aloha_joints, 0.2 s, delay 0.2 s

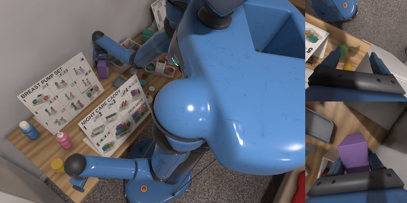R joints 34 24 65 0 -89 48, 492 -496 107, 0 0 -100, 99 14 0, 62. L joints 9 -8 119 0 -112 -23, 375 260 183, 0 0 -100, 25 97 0, 84. Torso joints 845. Base. Camera 162 433 1131, -3 -55 -83, -99 -10 10
[0.152, -0.132, 2.078, 0.001, -1.947, -0.408, 0.89, 0.596, 0.418, 1.136, -0.004, -1.555, 0.838, 0.66, 0.845, 0.000, 0.000, 0.000]

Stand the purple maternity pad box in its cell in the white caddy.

[0.153, -0.133, 2.078, 0.001, -1.946, -0.409, 0.89, 0.599, 0.407, 1.218, -0.004, -1.625, 0.839, 0.64, 0.845, 0.000, 0.000, 0.000]
